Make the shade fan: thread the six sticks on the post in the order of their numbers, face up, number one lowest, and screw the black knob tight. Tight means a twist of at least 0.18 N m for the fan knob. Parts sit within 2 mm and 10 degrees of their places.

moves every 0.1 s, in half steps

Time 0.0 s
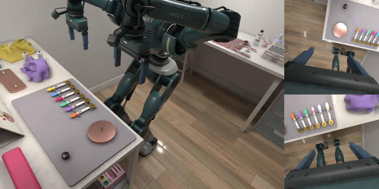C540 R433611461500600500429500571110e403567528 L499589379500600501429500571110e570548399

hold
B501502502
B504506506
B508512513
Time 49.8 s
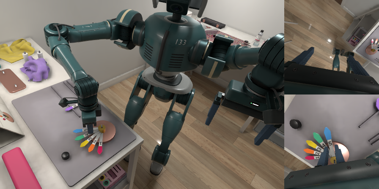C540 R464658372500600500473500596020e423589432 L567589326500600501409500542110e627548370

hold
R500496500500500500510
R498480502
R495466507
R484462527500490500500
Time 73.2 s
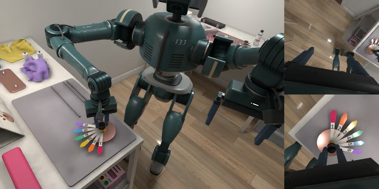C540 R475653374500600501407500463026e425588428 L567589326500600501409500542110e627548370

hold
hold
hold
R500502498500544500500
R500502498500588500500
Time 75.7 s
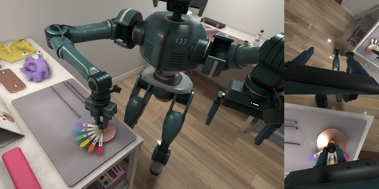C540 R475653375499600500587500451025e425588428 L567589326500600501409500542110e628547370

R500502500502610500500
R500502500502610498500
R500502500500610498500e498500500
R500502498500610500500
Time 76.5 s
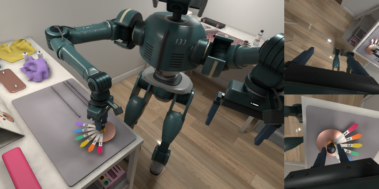C540 R475654374500600500461500408036e425590428 L567589326500600501409500542110e627548370

hold
R500500500500492500500
R500500500500456500500
R500500500500416500500e500494498
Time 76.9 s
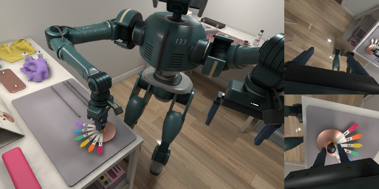C540 R475654374500600500470500405036e425590428 L567589326500600501409500542110e627548370

R500500500500394500500
R500500500500390500500
R500500500500392500500
R500500500500392500500
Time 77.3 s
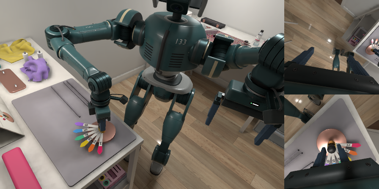C540 R475653374500600500545500411036e425589428 L567589326500600501409500542110e627548370

R500500500500390500500e498496500
R500500500500390500500
R500500500500390500500
R500502502500390500500
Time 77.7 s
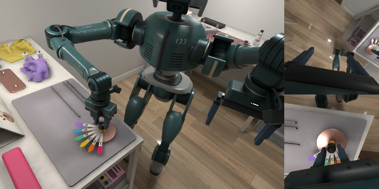C540 R475653375499600500595501469036e425589428 L567589326500600501409500542110e628548370

R500500500500390500500
R500500500500392500500e498494502 Le498500500
R500500500500392498500
R500500500500390498500
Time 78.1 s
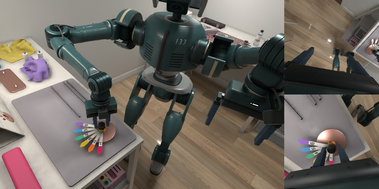C540 R475654375499600500593500536036e425588428 L567589326500600501409500542110e627548370

R498500500498390500500
R498500500498390500500
R500500500500390500500
R500500500500392500500e504494497
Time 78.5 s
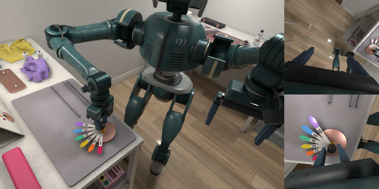C540 R475654375500600500531500595036e425589429 L567589326500600501409500542110e627548370

R500500498500392500500
R500498498500390500500
R500498500500390500500
R500502500500390500500
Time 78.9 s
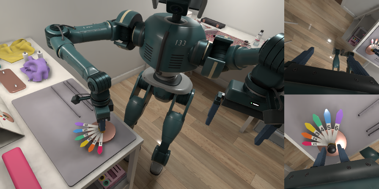C540 R475653374500600500455500589036e425588428 L567589326500600501409500542110e627548370

R500502500500392500500e502496498
R502500500500392500500
R500500500498390500500
R500500500500390500500
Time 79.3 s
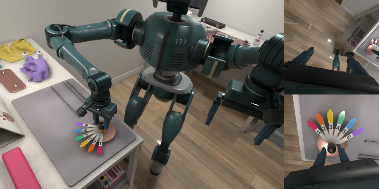C540 R475654374500600500405500532036e425588428 L567589326500600501409500542110e627548370

R500500500500390500500
R502500500500398500500
R500500500500434500500e500494500
hold
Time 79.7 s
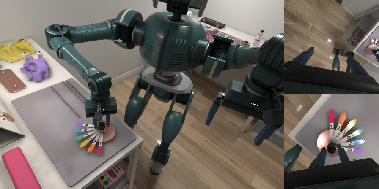C540 R475654374500600500406500466036e425588428 L567589326500600501409500542110e627547370

hold
R500500500500500500464
hold
R500500500
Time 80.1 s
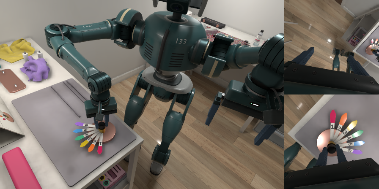C540 R475654374500600500407500464027e425588428 L567589326500600501409500542110e628547370

hold
hold
hold
R500500500500544500500
R500500500500588500500
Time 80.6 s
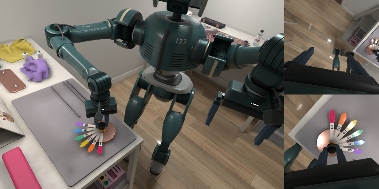C540 R475654374500600500406500466026e425588428 L567589326500600501409500542110e628547370

R500500500500608500500
R500500500500608500500
R498500500500610500500e502498500
R500500500500610500500
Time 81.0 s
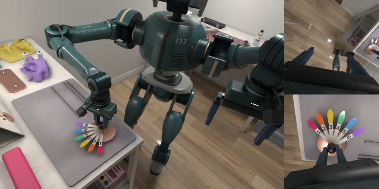C540 R475654374500600500413500550026e425588428 L567589326500600501409500542110e627548370

R500500500500610500500
R500500500500610500500
R500500500502608500500
R500500500502608500500e500496500
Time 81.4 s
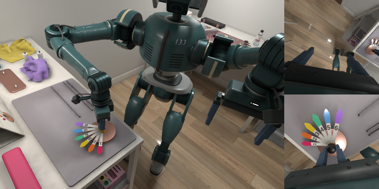C540 R475654374500600500473500596026e425589429 L567589326500600501409500542110e627548370

R500500500500610500500
R500500500500610500500
R500500500500610500500
R500500500500610500500
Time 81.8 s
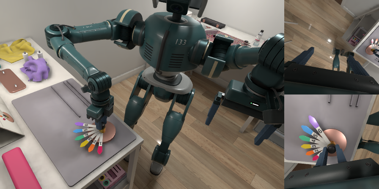C540 R475654375500600500549500587026e425588429 L567589326500600501409500542110e627548370

R500500500502610500500
R500500500502610500500e498496502
R500500500500610500500
R500500500500608500500
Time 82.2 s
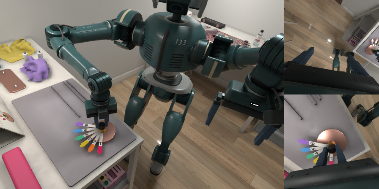C540 R475654375500600500596500526026e425588428 L567589326500600501409500542110e627548370

R500500500500608500500
R500500500500610500500
R500500500500610500500
R500500500500610500500e498496502
